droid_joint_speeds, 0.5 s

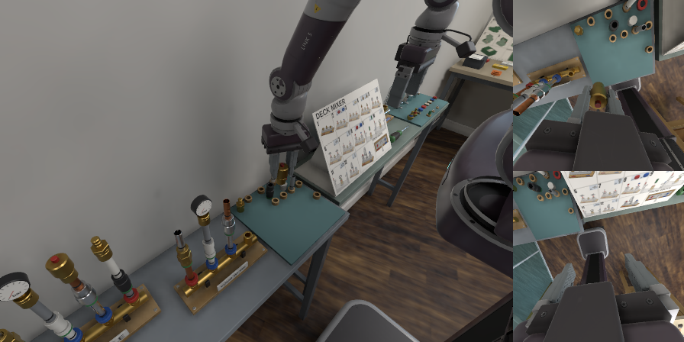R joints -13 1 20 125 0 34 13, 327 -125 383, 0 0 -100, 0 -100 0, 94. L joints 0 30 31 95 1 24 -29, 442 190 248, 1 0 -100, -48 -88 0, 31. Torso joints 945. Base. Camera 124 585 677, 54 -53 -65, -69 -72 1

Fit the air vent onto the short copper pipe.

[0.00, 0.00, 0.00, 0.00, 0.00, 0.00, 0.00, 0.00, 0.50, -0.10, -0.17, -0.08, 0.01, 0.35, -1.00, 1.00, 0.000, 0.000, 0.000, 0.000]
